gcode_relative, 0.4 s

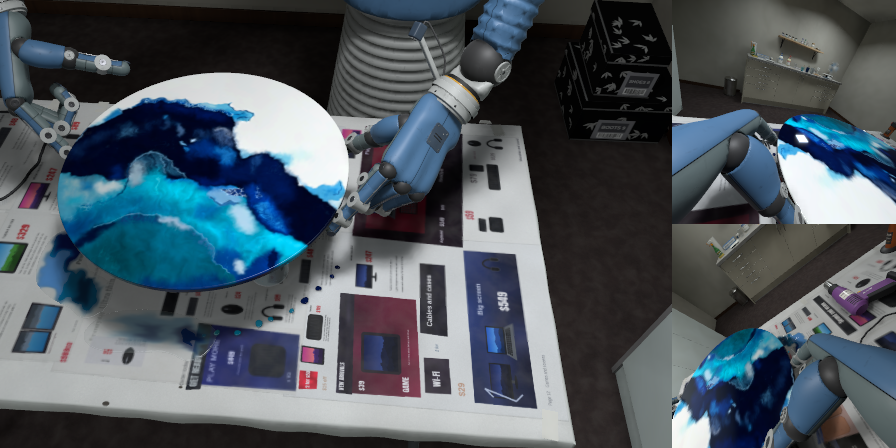R 699 -586 920, 4 86 -50, 81 -33 -49, 113, tips 26 -18 196, 26 172 195, 10 70 120, -19 65 107. L 800 -130 877, -3 -74 -68, -100 3 1, 111, tips 26 18 196, 26 -167 197, 10 -70 120, -18 -64 107. Camera 1471 -95 1651, -60 -4 -80, -7 100 1

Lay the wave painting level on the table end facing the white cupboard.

T1 G91 G1 X0.2 Y0.2 Z0.0 A0.0 B0.0 C0.0 S95.1
T1 M100 (index) -0.1 -3.7 1.0
T2 G91 G1 X-0.2 Y0.4 Z0.3 A0.0 B0.0 C0.0 S108.4
T2 M100 (index) 0.5 3.4 0.4
